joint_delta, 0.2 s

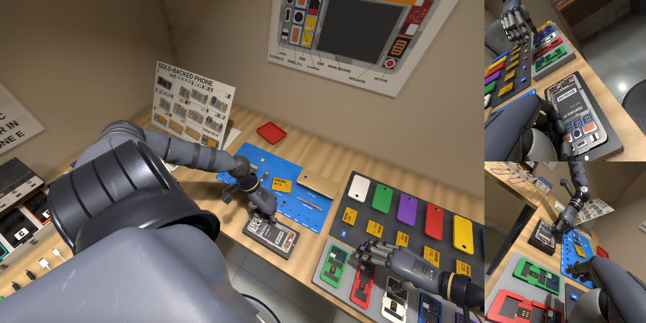R joints 26 25 -35 85 84 -76 -73, 460 -65 89, -4 26 -97, -13 96 26, 96, tips 15 -12 123, 21 106 124, 4 106 125, -13 107 122, -28 104 102. L joints 6 64 -45 104 91 -40 -55, 339 257 18, -11 -7 -99, -39 92 -2, 5, tips 17 -33 106, 18 -61 108, 7 -43 72, -10 -41 64, -21 -40 57. Torso joints 814. Base. Head 51 51. Camera 98 60 716, 39 49 -78, 78 -62 0

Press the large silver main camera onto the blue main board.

Rt500500500r500500500 L500502501503500499502501t500500500i500499500m500500501r500501502l500500501 B500500500 E499500
